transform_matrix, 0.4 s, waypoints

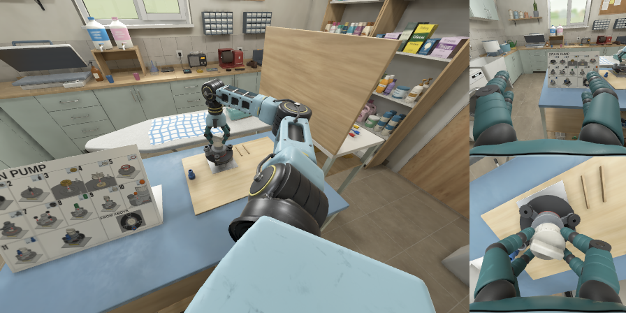R 403 -582 995, 0 0 -100, -91 -42 0, 36, tips 19 -26 130, 19 26 130, -19 26 131, -19 -27 131. L 369 361 1201, 78 -63 -7, -63 -77 -6, 112, tips 19 66 131, 19 -66 131, -19 -66 131, -19 66 131. Base. Head -65 42. Camera 87 -77 1423, 31 -67 -67, -91 -42 0
right matrix: 0.418 -0.908 -0.001 0.403 -0.908 -0.418 0.001 -0.582 -0.001 0.001 -1.000 0.995; gripper: 0.036; thumb: 0.019 -0.026 0.130; index: 0.019 0.026 0.130; middle: -0.019 0.026 0.131; ring: -0.019 -0.027 0.131
left matrix: 0.016 -0.631 0.776 0.369 -0.095 -0.773 -0.627 0.361 0.995 -0.064 -0.072 1.201; gripper: 0.112; thumb: 0.019 0.066 0.131; index: 0.019 -0.066 0.131; middle: -0.019 -0.066 0.131; ring: -0.019 0.066 0.131
base: 0.000 0.000 0.000
head: -1.141 0.736

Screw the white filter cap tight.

right matrix: -0.450 -0.893 -0.001 0.402 -0.893 0.450 0.003 -0.581 -0.003 0.002 -1.000 0.995; gripper: 0.020; thumb: 0.019 -0.018 0.128; index: 0.019 0.011 0.126; middle: -0.019 0.011 0.126; ring: -0.019 -0.012 0.127
left matrix: 0.015 -0.631 0.776 0.369 -0.094 -0.773 -0.627 0.361 0.995 -0.064 -0.070 1.201
